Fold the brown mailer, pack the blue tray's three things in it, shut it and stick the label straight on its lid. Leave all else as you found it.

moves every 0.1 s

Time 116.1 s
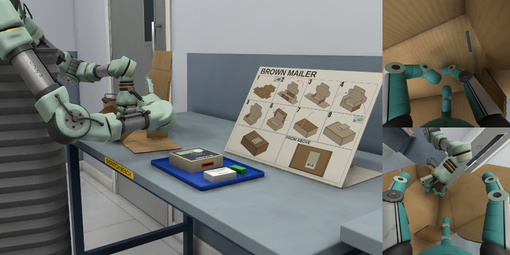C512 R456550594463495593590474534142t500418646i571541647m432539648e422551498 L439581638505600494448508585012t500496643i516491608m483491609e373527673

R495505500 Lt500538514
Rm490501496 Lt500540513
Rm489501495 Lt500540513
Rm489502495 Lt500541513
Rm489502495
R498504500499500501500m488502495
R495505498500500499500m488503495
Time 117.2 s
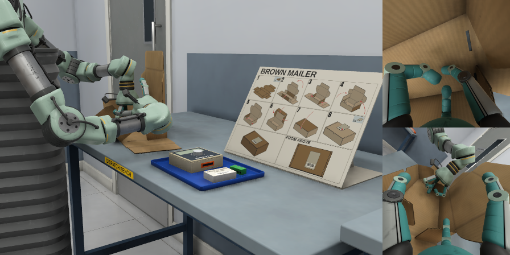C512 R453552593463494593589468533142t500418646i571541647m429542646e418553497 L439581637505600494448508585011t500497644i516491608m483491609e373527673

R494509498502500494500 Lt500539513
R496510499501500495500
R497509500501500497500m491497497
R498507500500500499500
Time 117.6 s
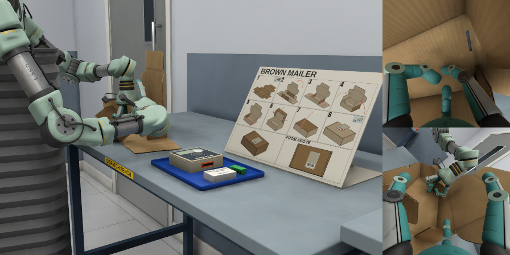C512 R452553592462494593586460532142t500418646i571541647m428544646e417554497 L439581637505600494448508585011t500497644i516491608m483491609e373527673

Rm491496497
Rt500499500
Rm492495497 Lt500538513
Rm492494497
Rt500499500
R500506501t500508500i492496500m505493500
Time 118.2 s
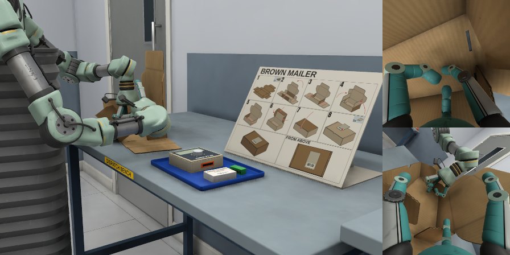C512 R452553592462494592585459532142t500418647i571541647m429543646e417554498 L439581637505600494448508585011t500497644i516491608m483491609e373527673

R501506502498500502500t500512500i489494500m510491501
R503507503497500502500m510492500 Lt500537513
R505508505t500507499i492495499m509492500
R505509506497500501500t500505499i492495499m502496499
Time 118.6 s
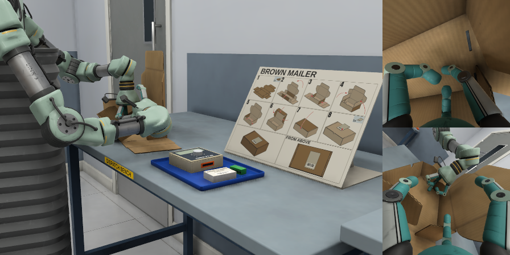C512 R453555592462495593586461533116t500433647i558534647m447534647e418553498 L439581637505600494448508585011t500497644i516491608m483491609e373527673

R504510506496500500500t500504500i497498500m502496500
R503510505t500502500m498498499
R503510504496500500500t500504501i486492501m510490500 Lt500536512
R503509504497499500500t500515500i471483498m520484497
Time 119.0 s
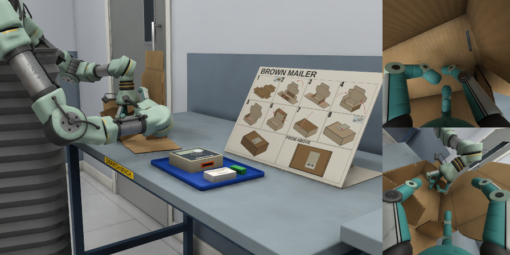C512 R455556593463498593586462534096t500441648i550529647m459529647e419552499 L439581637505600494448508585011t500497644i516491608m483491609e373527673

R502508504497499499500t500520499i468482496m521483496
R501507504497499499500t500513498i487492498m506491498 Lt500535513
Rt500500499i505502501m492502501
R501503503498500499500t500491500i514508503m484507503
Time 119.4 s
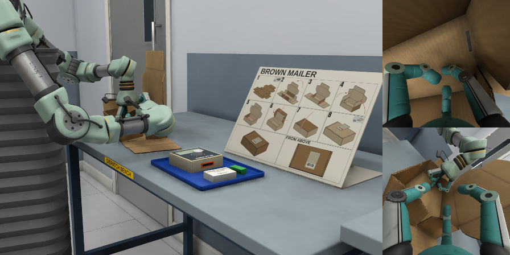C512 R455558594462501592585462536061t500455646i533519646m473518645e421552499 L439581638505600494448508585011t500497643i516491608m483491609e373527673

R502504503498500499500t500489501i515508502m481509503 Lt500536513
R502505503497500498500t500490501i512507501m481508502
R502506503t500492500i509505500m482507501
Rt500493500i506504500m482506500 Lt500536514
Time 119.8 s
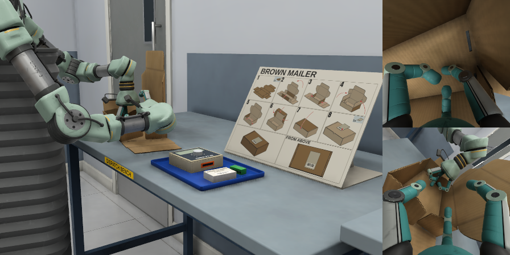C512 R456557595462504592585461536084t500446647i547527647m467525648e421551500 L439581637505600494448508585011t500497643i516491608m483491609e373527672

R501507502i505503499m482505499
R500507501499499500500t500494499 Lt500537514
R499506501i503502499m490502499
Rm489502500 Lt500538513
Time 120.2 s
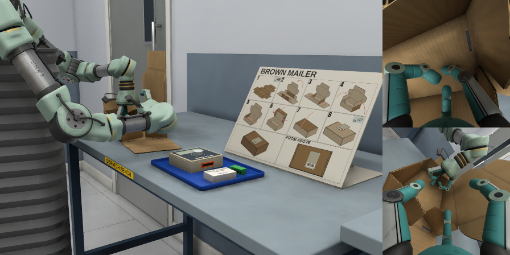C512 R456558595461504592585462537092t500445647i550529647m459528647e422551500 L439581638505600494448508585011t500497644i516491608m483491609e373527673

Rt500494500
Ri501501500m489503500
hold
R498506502497500498500
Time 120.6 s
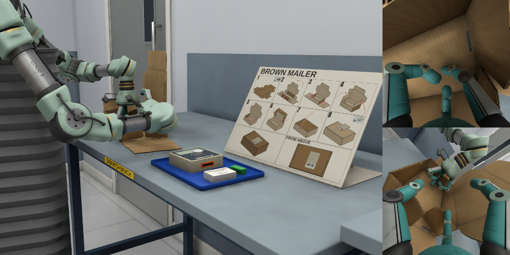C512 R456558595461504592585462537095t500443647i552530647m459528647e423551500 L439581638505600494448508585011t500497644i516491608m483491609e373527673

R498506503494500497500
R498507504490500495500i501500500
R498508504488500493500
R499509504488500493500
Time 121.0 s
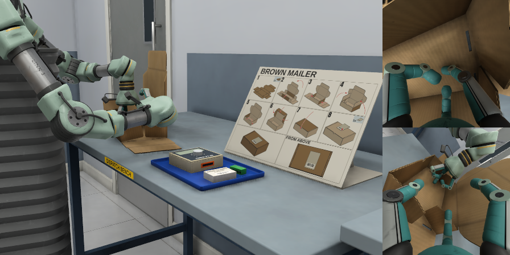C512 R456558596461515591582461541095t500443647i552530647m460529647e424550499 L439581638505600494448508585011t500497644i516491608m483491609e373527673

R500511504490500493500m487501499
R501513503493500493500
R502514502496500494500
R501516501499500495500m485502500 L494513504
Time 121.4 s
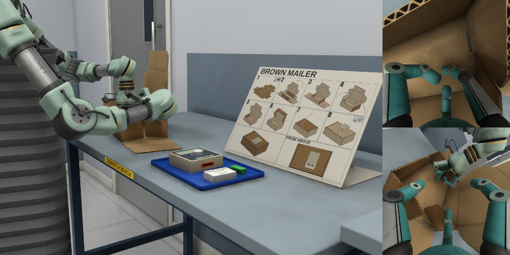C512 R457559597462523590580459544091t500446647i552530647m464528646e426548498 L439581638505600494448508585011t500497644i516491608m483491609e373527673

R501517501500500496500 L495510503
L495508502
R499516500499500498500
Lt500536512
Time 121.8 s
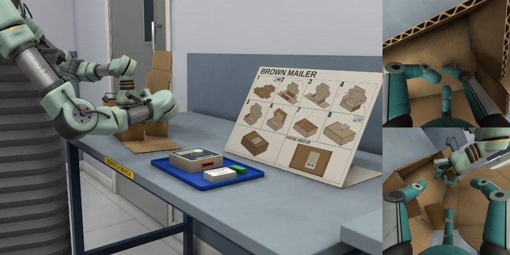C512 R458559597463523590579457544087t500449648i552530647m468528646e426548499 L439581637505600494448507585010t500499646i516491608m483491609e374527672

hold
Lt500534511
Lt500533511
Lt500532510
Rm483506500 L495509503
R496515499499500500500t500492499i498499500m484505500 L497507502t500531510e501505495
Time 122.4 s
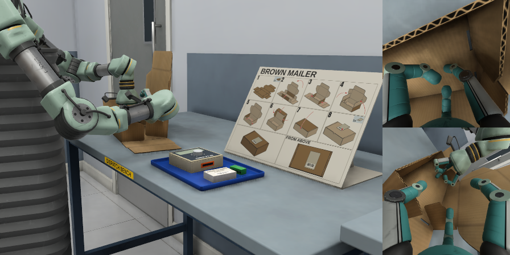C512 R458560597462523590579457544087t500449648i552530647m468530646e426548499 L439580637505600495448507585011t500503647i516491608m483491609e374527673

R496516499t500494499i497498500m486504500 L499504500t500529510
R495516499499500501500t500494499i496498500 L500501499t500527509
Rt500492499m482501500 L501498499t500525508
R495515499t500489500m478501501 L502495498
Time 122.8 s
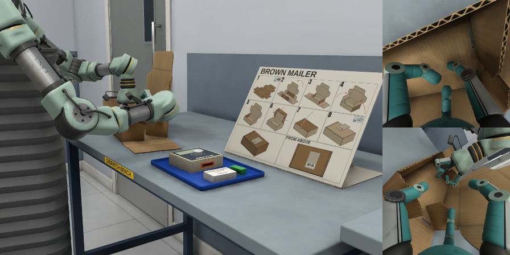C512 R458560597462523590579458544082t500453646i549528647m470532645e426548499 L440579636504600495448506585017t500512652i516491608m483491609e376527672

Rt500487500m474501501 L501485497501502501500t500517505
Rt500485500m471501500 L501471495500505501500t500510503
Rt500483499m468501499 L499453491499509500500t500495499
Rt500482499m465501498 L495439488499513499500t500479493
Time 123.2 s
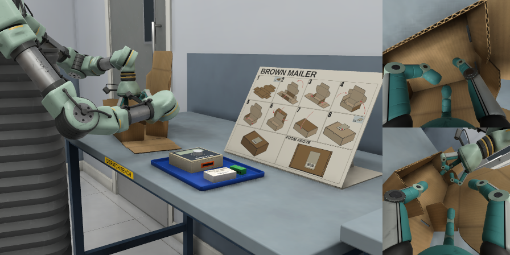C512 R457560598462523590579458545084t500450647i549528647m469531646e426548499 L440570634503600495453506588024t500521655i516491608m483491609e379522674

Rt500482498m463501497 L486434492498513499500t500477492e508460521
R496517496498501500500t500482498m461502497 L477435503497509499500t500485494e495459526
Rt500482498m459502496 L470444521494504498500t500492496e473465532
Rt500482498m458503495 L467456539490501497500e451474535
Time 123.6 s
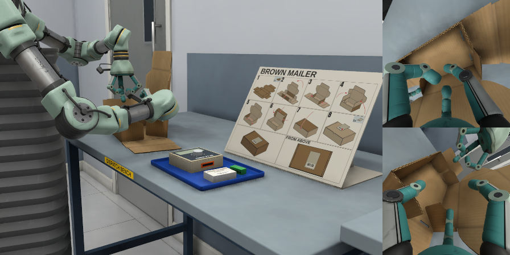C512 R457559598462522590579458544088t500446647i549528647m465530646e426548499 L433550636505599491461511592010t500501647i516491608m483491609e378509681

Rm456503494 L467466553487500496500t500498499e435481534
Rt500484498m454503492 L467472561486500495500e427483530
Rt500484498m452503491 L468478565487503493500
Rm451503490 L469485566488507491500
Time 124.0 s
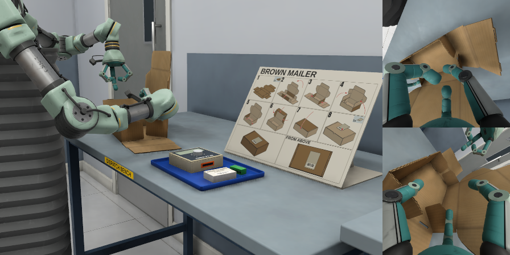C512 R457559598462522590579458544092t500442647i549528647m463530646e427548499 L422542655511596476464526589009t500500647i516491608m483491609e356503692

Rt500486498m449503489 L472497563492514488500
R499521494m448503488 L477511558497522485500
Rt500488498m447503487 L481523551501528482500e453508497
Rm445503486 L485531546504531481500
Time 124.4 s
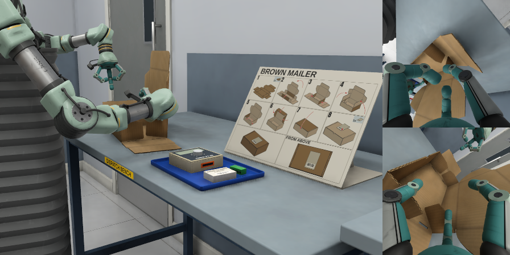C512 R456558598462522590579457544093t500441647i549528647m461529647e427548499 L415545673520593468490535593009t500500647i516491608m483491609e337502694

Rt500489498m444504485 L487534543506532481500
Rt500490498m444503484 L487535542507532480500
Rt500491498m444503484 L488536541507533480500
Rm443502483 L488536541506533480500
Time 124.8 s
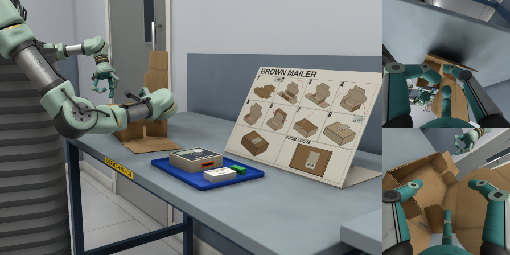C512 R456558598462522590579457544093t500441646i549528647m460527647e426548500 L411556686528590465530526592009t500500647i516491608m483491609e328508691

Rt500492499m443502483 L488537542506533481500
Rm443501483 L488536542506532481500
L490531534506527484500
Rt500492500m442501483 L493520521504517489500
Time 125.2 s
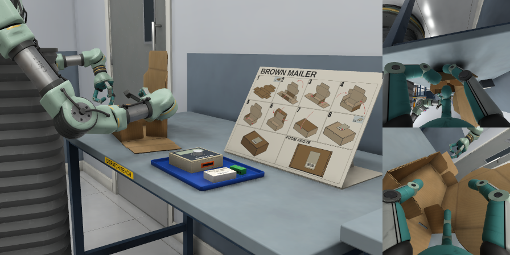C512 R456558598462522590579457544093t500442646i549528647m460527647e426548499 L407567699533586460562513577009t500500647i516491608m483491609e328517687

Rt500493500m442500482
L500503502
Rt500493499 L501500500501501500500
Rt500493499 L502500499
hold
